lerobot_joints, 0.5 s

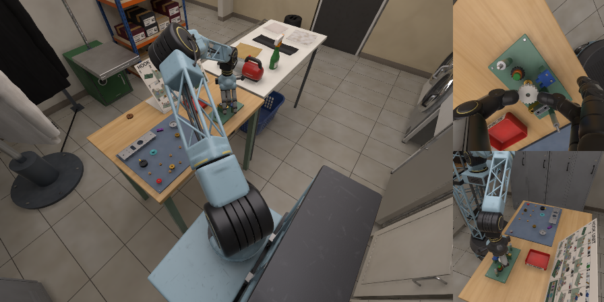R joints 26 64 -45 77 47 60 143, 564 -625 66, 0 2 -100, -74 67 1, 31, tips 0 -29 158, 30 101 174, 0 26 160, -30 100 174. Torso joints 579. Base. Camera -15 145 863, 36 -47 -81, -80 -60 0
{"j1.pos": 26.4, "j2.pos": 63.6, "j3.pos": -44.9, "j4.pos": 76.7, "j5.pos": 47.4, "j6.pos": 60.0, "j7.pos": 142.8, "grip.pos": 21, "thumb_x.pos": 0.0, "thumb_y.pos": -29.2, "thumb_z.pos": 158.3, "index_x.pos": 30.3, "index_y.pos": 100.9, "index_z.pos": 173.8, "middle_x.pos": 0.0, "middle_y.pos": 25.6, "middle_z.pos": 160.2, "ring_x.pos": -30.3, "ring_y.pos": 100.1, "ring_z.pos": 173.7, "t1.pos": 578.8, "forward.pos": 0.0, "left.pos": 0.0, "turn_left.pos": 0.0}

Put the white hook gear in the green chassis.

{"j1.pos": 26.4, "j2.pos": 64.0, "j3.pos": -44.4, "j4.pos": 77.1, "j5.pos": 48.0, "j6.pos": 58.6, "j7.pos": 142.4, "grip.pos": 11, "thumb_x.pos": 0.0, "thumb_y.pos": -25.5, "thumb_z.pos": 157.0, "index_x.pos": 30.3, "index_y.pos": 100.9, "index_z.pos": 173.8, "middle_x.pos": 0.0, "middle_y.pos": 20.5, "middle_z.pos": 157.9, "ring_x.pos": -30.3, "ring_y.pos": 100.9, "ring_z.pos": 173.6, "t1.pos": 578.9, "forward.pos": -0.1, "left.pos": 0.0, "turn_left.pos": 0.0}
